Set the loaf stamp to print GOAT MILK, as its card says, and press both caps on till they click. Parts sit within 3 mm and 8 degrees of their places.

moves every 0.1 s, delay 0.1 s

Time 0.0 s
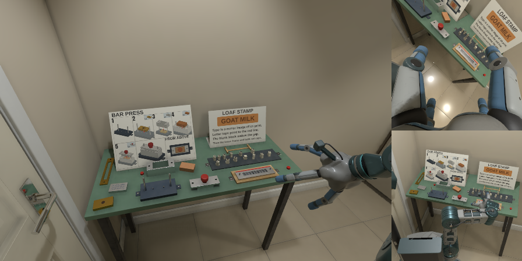C532 R583614354469575559594514531160t500407658i593500658m500593658r407500658e563559268

hold
B501500496
B503500485
B506500470
B508500456
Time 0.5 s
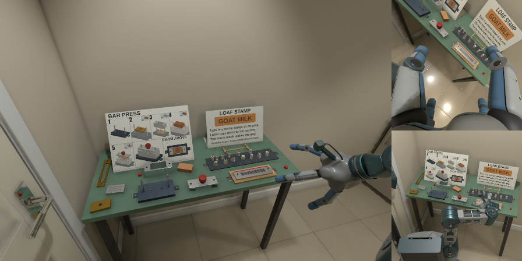C532 R583614354469575559594514531160t500407658i593500658m500593658r407500658e563559268

R501500500 B510499445
R501500499 B512499436
B513499432
B514499430
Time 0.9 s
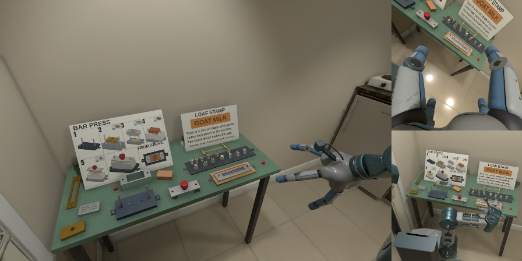C532 R584614354469575559594514531160t500407658i593500658m500593658r407500658e563559268

B514499431
B513499434
B511499441
B510499451
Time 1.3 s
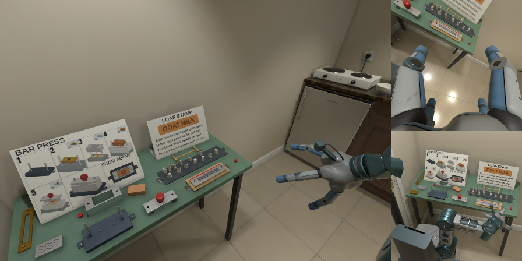C532 R584614354469575559594514531160t500407658i593500658m500593658r407500658e563559268

B508500464
B504500478
B502500492
R499500500 B508500507
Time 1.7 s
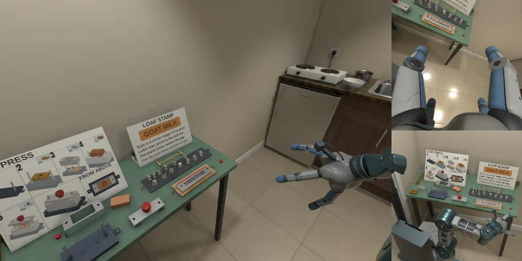C532 R583614354469575559594514531160t500407658i593500658m500593658r407500658e563559268

B521500523
B534501539
R498500503 B545502552
B553503559
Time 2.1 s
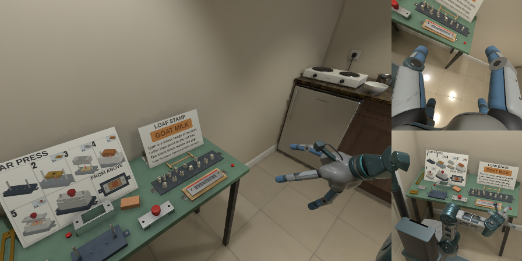C532 R583614354469575559594514532160t500407658i593500658m500593658r407500658e564559265

B557503561
B556503560
B551503555
B543502546
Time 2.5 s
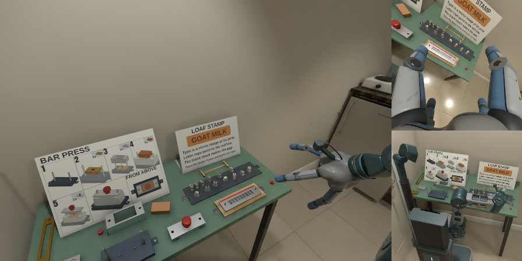C533 R583614354469575558594514532160t500407658i593500658m500593658r407500658e565559264

B532501532
B519501518
hold
R502500498
